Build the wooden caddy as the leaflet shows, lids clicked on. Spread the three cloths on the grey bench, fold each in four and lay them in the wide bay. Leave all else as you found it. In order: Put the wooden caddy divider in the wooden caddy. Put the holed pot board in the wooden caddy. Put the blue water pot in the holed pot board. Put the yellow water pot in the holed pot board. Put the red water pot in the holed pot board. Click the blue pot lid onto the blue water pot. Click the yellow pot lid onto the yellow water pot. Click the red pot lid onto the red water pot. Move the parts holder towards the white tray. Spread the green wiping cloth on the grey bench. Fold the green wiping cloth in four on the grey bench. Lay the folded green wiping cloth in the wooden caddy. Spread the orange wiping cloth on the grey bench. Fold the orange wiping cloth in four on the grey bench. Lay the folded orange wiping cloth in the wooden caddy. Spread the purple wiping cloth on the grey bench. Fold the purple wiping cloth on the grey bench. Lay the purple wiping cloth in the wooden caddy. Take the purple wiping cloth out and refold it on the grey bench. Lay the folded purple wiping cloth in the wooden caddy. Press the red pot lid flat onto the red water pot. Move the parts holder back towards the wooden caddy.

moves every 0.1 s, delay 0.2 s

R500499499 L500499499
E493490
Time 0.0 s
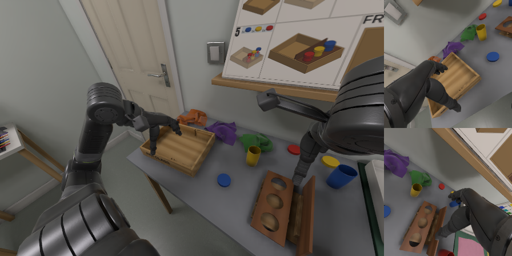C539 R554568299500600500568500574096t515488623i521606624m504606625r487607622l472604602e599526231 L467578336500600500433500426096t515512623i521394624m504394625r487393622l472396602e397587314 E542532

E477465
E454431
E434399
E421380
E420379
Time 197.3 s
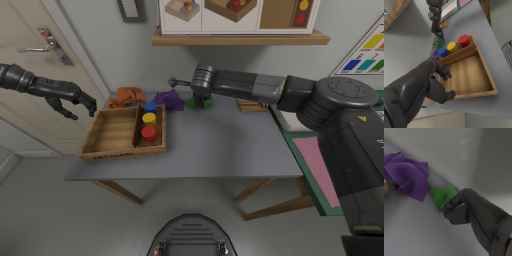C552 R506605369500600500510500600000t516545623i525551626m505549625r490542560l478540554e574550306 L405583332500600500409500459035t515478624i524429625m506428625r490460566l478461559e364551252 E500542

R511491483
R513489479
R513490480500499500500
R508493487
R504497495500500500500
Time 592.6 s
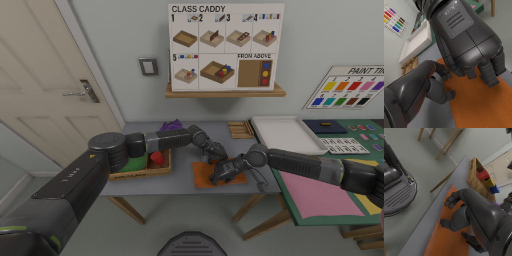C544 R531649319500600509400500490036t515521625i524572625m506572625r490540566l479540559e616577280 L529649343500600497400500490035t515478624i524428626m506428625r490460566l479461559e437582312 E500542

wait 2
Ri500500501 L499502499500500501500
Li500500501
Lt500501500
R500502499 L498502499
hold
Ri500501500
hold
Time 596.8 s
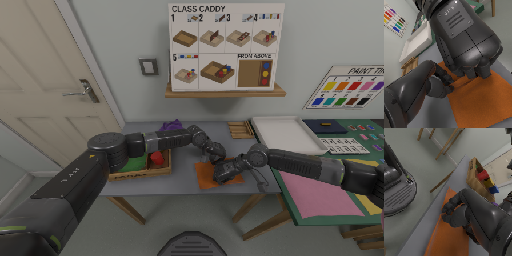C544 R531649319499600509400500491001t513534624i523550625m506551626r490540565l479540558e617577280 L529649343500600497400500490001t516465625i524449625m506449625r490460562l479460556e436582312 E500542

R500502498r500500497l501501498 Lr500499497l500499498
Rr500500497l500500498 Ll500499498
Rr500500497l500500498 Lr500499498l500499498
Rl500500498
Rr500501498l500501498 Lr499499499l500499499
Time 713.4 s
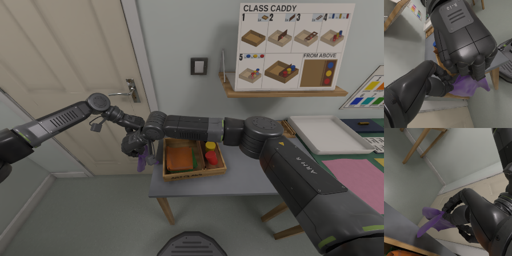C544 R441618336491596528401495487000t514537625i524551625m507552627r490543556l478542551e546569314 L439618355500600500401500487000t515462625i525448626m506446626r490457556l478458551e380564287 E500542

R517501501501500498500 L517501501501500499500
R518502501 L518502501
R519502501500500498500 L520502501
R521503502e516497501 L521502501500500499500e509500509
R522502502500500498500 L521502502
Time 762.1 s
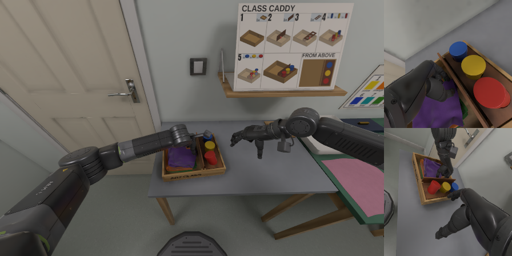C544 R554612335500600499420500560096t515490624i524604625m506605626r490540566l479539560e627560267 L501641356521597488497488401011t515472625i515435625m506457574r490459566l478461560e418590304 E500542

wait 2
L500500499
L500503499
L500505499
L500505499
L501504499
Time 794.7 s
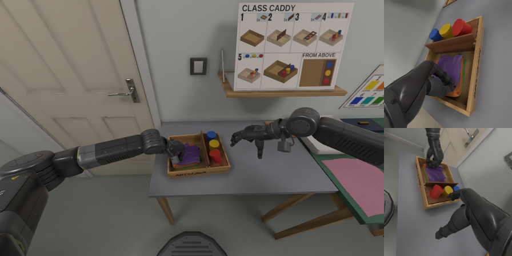C544 R554612336500600499420500560096t515490624i524604625m506605626r490540566l479539560e628560267 L482640341496600495431493428000t515464626i525452625m506449626r490460562l479460556e394583295 E500542

Lr500499497l500499498
Ll500499498
hold
Lr500499499l500499499
hold
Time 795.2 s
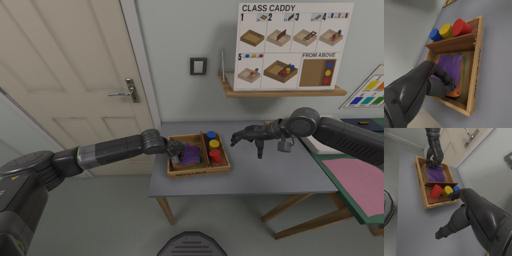C544 R554612336500600499420500560096t515490624i524604625m506605626r490540566l479539560e628560267 L482640341496600495431493428000t515464626i525452625m506449626r490459557l479459552e394583295 E500542

Lr499499499
Lr499499499
Lr500498499
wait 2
L500497500
L500495501
L501492501
L501490501
L501489501
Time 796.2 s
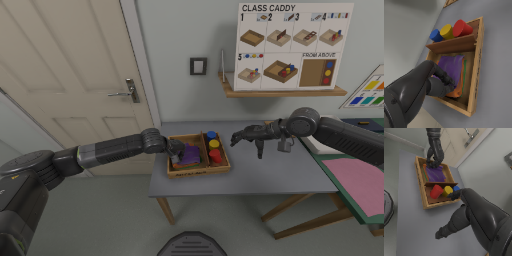C544 R554612336500600499420500560096t515490624i524604625m506605626r490540566l479539560e628560267 L482639342496600495431493428000t515464626i525452625m506449626r490457556l478459551e395582296 E500542

L501490501500500501500
L501490501
L501489501
L500491501
L500494500
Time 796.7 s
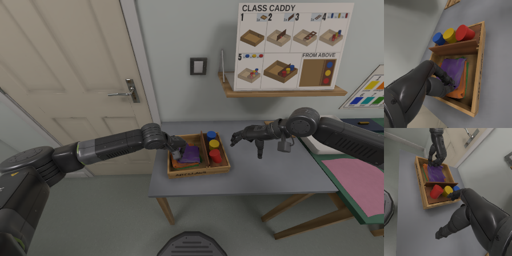C544 R554612336500600499420500560096t515490624i524604625m506605626r490540566l479539560e628560267 L483634343495600495431493428000t515464626i525452625m506449626r490457556l478459551e395580297 E500542

L500496500
hold
hold
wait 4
L500496500500501500500
L501492501500502499500
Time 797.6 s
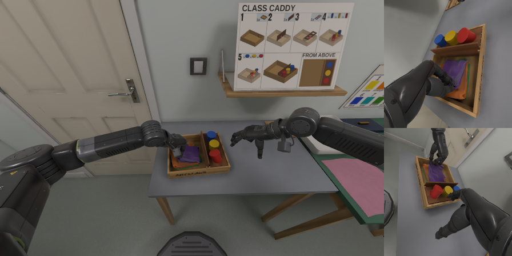C544 R554612335500600499420500560096t515490624i524604625m506605626r490540566l479539560e628560267 L483632343495600495431493428000t515464626i525452625m506449626r490457556l478459551e396579298 E500542

L502488503501502499500
L502487504501503499500
L503485505500504499500e502490505
L503485505500504499500
L504485506501503499500
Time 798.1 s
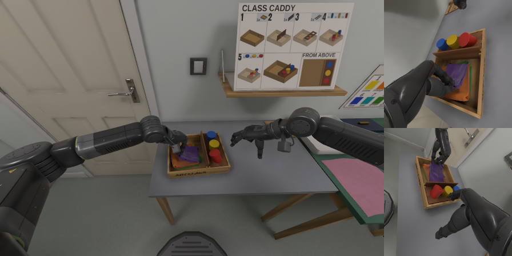C544 R554612336500600499420500560096t515490624i524604625m506605626r490540566l479539560e628560267 L484627345496600496428494431000t515464626i525452625m506449625r490457556l478459551e396578299 E500542

L504486506501503499500
L504485506501503499500
L504486506500504499500
L504486506500504499500
L504486507501503499500
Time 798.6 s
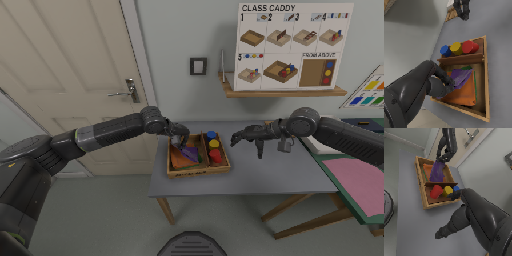C544 R554612336500600499420500560096t515490624i524604625m506605626r490540566l479539560e628560267 L487620348497600497424496435000t515464626i525452625m506449625r490457556l478459551e398574301 E500542

L504487507501503500500
L505487507501504500500
L505486507501504499500
L504486507501503499500
L504486506500503499500
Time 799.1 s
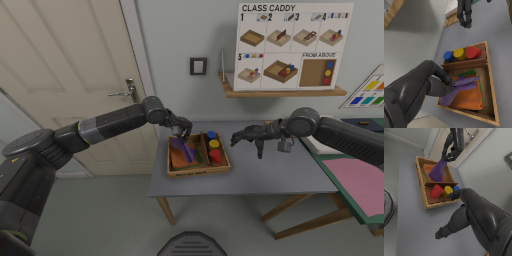C544 R554612335500600499420500560096t515490624i524604625m506605626r490540566l479539560e628560267 L489614352497600498420497441000t515464626i525452625m506449625r490457556l478459551e401571304 E500542

L504486506500504499500
L504486507501504499500
L503486507501503499500
L503486506501503499500
L503485505501503499500
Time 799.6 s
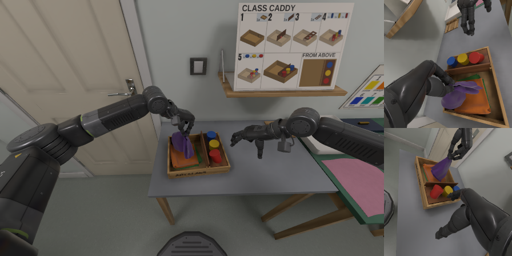C544 R554612335500600499420500560096t515490624i524604625m506605626r490540566l479539560e628560267 L492607356499600499416498446000t515464626i525452625m506449625r490457556l478459551e404568306 E500542

L503484505501503500500
L502484504500503500500
L502484503500503499500e505489504
L501485502500503499500e504491503
L500487502
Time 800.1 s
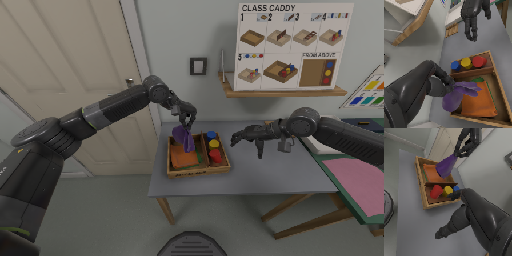C544 R554612335500600499420500560096t515490624i524604625m506605626r490540566l479539560e628560266 L494600359500600499413499451000t515464626i525452625m506449625r490457556l478459551e407565308 E500542

L500491501501501500500
hold
hold
hold
hold
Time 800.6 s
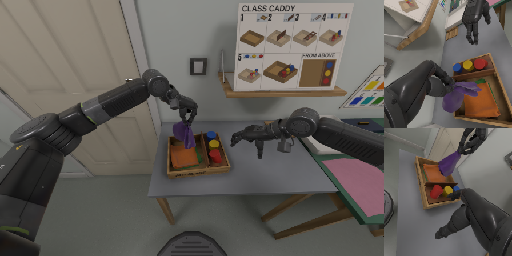C544 R554612335500600499420500560096t515490624i524604625m506605626r490540566l479539560e628560267 L495596361500600500412500453000t515464626i525452625m506449625r490457556l478459551e408562309 E500542

hold
hold
hold
hold
hold
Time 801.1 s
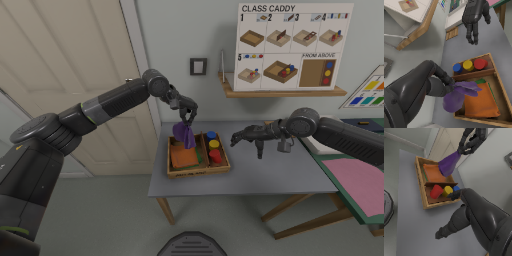C544 R554612335500600499420500560096t515490624i524604625m506605626r490540566l479539560e628560267 L495596361500600500412500453000t515464626i525452625m506449625r490457556l478459551e408562309 E500542

hold
hold
hold
L499498499
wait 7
L496497494500499500500
L492495490500498500500
L487492485500496500500
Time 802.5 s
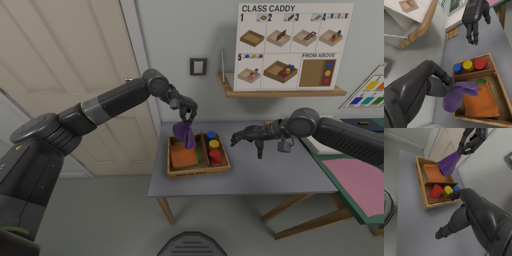C544 R554612335500600499420500560096t515490624i524604625m506605626r490540566l479539560e628560267 L495595361500600500412500453000t515464626i525452625m506449625r490457556l478459551e408562309 E500542

L485491482500494500500
L484492480500494500500
L485493480499494500500
L485494479499494500500
L485495480500494500500
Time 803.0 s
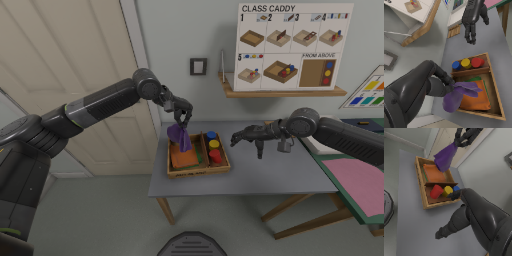C544 R554612335500600499420500560096t515490624i524604625m506605626r490540566l479539560e628560267 L489592353500600500416500446000t515464626i525452625m506449625r490457556l478459551e401561305 E500542

L484496480500495500500
L484497480499494500500
L484498480500494500500e483496487
L485499479500494500500e481496485
L484500478501494499500
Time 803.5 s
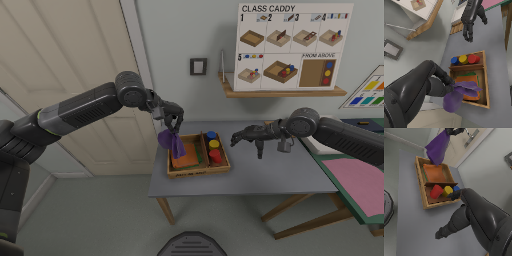C544 R554612336500600499420500560096t515490624i524604625m506605626r490540566l479539560e628560267 L481590343500600500422500437000t515464626i525452625m506449625r490457556l478459551e391560299 E500542

L483500477501494498500
L482503476501494499500
L482504476501494499500
L483505477501494499500
L484506479501494498500
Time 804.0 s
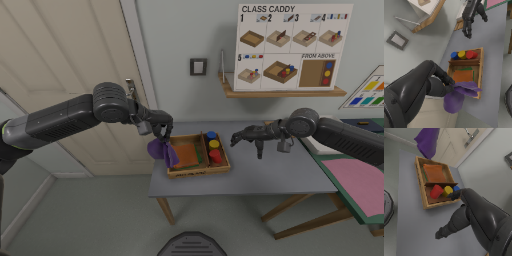C544 R554613336500600499420500560096t515490624i524604625m506605626r490540566l479539560e628560267 L473591333502600502429502429000t515464626i525452625m506449625r490457556l478459551e382560290 E500542

L486507482501494498500
L488508485501494499500
L491511488501495500500
L494514491501496500500
L495519493500496500500
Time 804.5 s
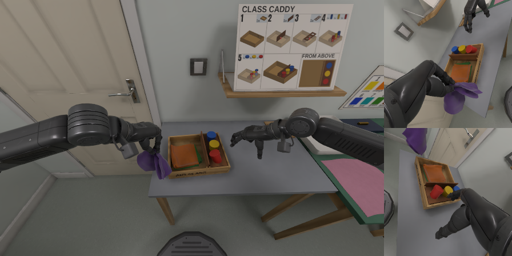C544 R554612336500600499420500560096t515490624i524604625m506605626r490540566l479539560e628560267 L466594324504600504437506423000t514464626i525452625m506449625r490457556l478459551e373561280 E500542

L496522495500496500500
L497520497
L499514498500498500500
L500508499500499500500
hold
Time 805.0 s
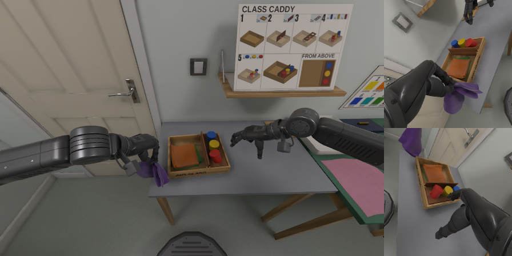C544 R554612336500600499420500560096t515490624i524604625m506605626r490540566l479539560e628560267 L463605320504600505443507418000t514464626i525452625m506449625r490457556l478459551e371565275 E500542

hold
hold
hold
hold
L500499501
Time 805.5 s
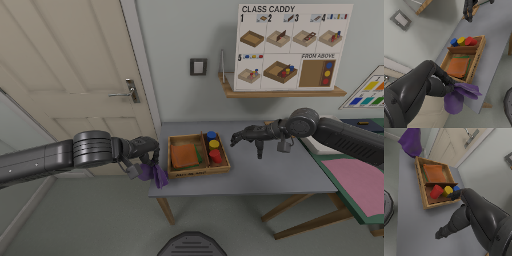C544 R554612336500600499420500560096t515490624i524604625m506605626r490540566l479539560e628560267 L463607320504600505444507418000t514464626i525452625m506449625r490457556l478459551e371567275 E500542

hold
hold
hold
L502501502
L505502505
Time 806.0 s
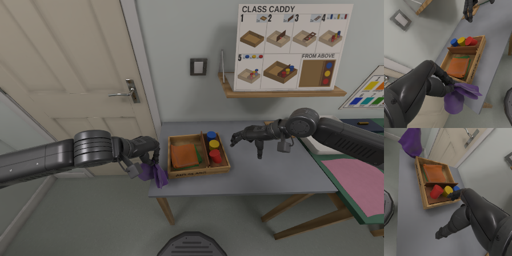C544 R554612336500600499420500560096t515490624i524604625m506605626r490540566l479539560e628560267 L463607320504600505444507418000t514464626i525452625m506449625r490457556l478459551e371567275 E500542

L507503509499499501500
L509503511
L511502513499500501500e512500518
L511502513499500501500
L510501513499500501500
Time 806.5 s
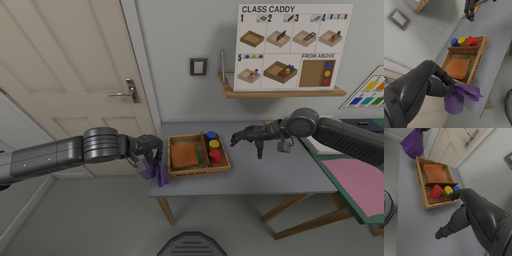C544 R554612336500600499420500560096t515490624i524604625m506605626r490540566l479539560e628560267 L466608324503600504444505417000t514464626i525452625m506449625r490457556l478459551e374568280 E500542

L510500512499500501500
L510499512499500501500
L510499513
L510500513499500500500
L510500513499500501500
